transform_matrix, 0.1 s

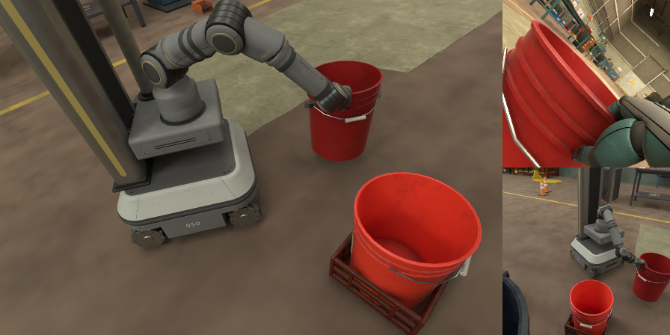R 573 -43 320, 23 27 -94, 60 72 35, 0, tips 11 35 104, 17 43 104, 3 50 104. Camera 224 -796 886, 1 71 -71, 98 -16 -15
matrix: -0.768 0.598 0.230 0.573 0.641 0.719 0.270 -0.043 -0.005 0.354 -0.935 0.320; gripper: 0.000; thumb: 0.011 0.035 0.104; index: 0.017 0.043 0.104; middle: 0.003 0.050 0.104

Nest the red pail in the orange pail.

matrix: -0.768 0.595 0.236 0.573 0.640 0.712 0.290 -0.043 0.005 0.374 -0.927 0.332; thumb: 0.020 0.070 0.081; index: 0.016 0.024 0.093; middle: 0.004 0.039 0.098
